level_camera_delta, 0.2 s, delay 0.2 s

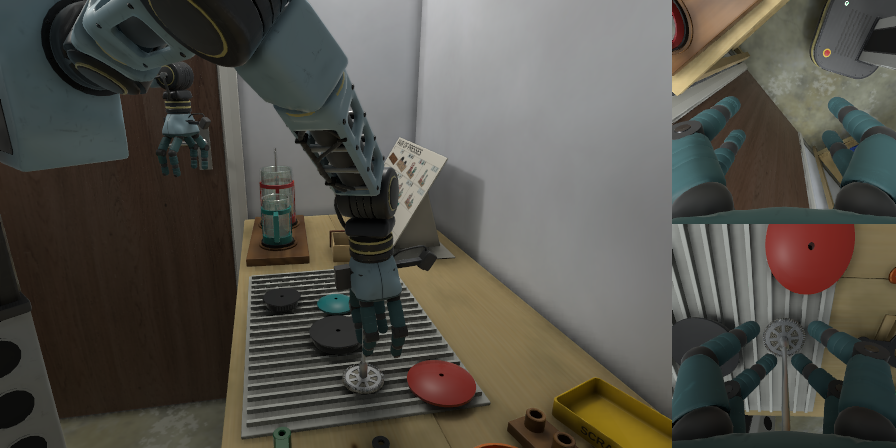R 56 355 536, 7 100 2, 21 0 -98, 43, tips 19 -29 131, 19 30 131, -19 15 132, -19 -15 132. L -386 202 1076, 0 100 0, -44 0 -90, 80, tips 19 48 131, 19 -48 131, -19 -48 131, -19 48 131. Base. Camera 1201, 0 32 95, 100 1 0

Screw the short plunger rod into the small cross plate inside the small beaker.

R488502513501378499501i500500500m500500500r500500500 L500500500500500500501t500500500i500500500m500500500r500500500 B500500500
